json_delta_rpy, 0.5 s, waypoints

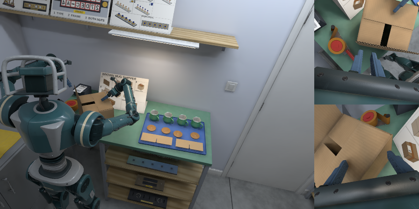R 556 -49 213, -11 72 -68, 98 -1 -17, 98. L 442 163 337, 25 -30 -92, -76 -65 0, 20. Base. Camera -604 -640 1104, 80 13 -59, 23 -97 10

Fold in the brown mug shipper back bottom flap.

{"right": {"position": {"x": 1.6, "y": -1.4, "z": -6.8}, "rotation": {"roll": -0.7, "pitch": -0.7, "yaw": -0.1}}, "left": {"position": {"x": 3.1, "y": -1.6, "z": -1.6}, "rotation": {"roll": 0.3, "pitch": 0.3, "yaw": 0.1}}}
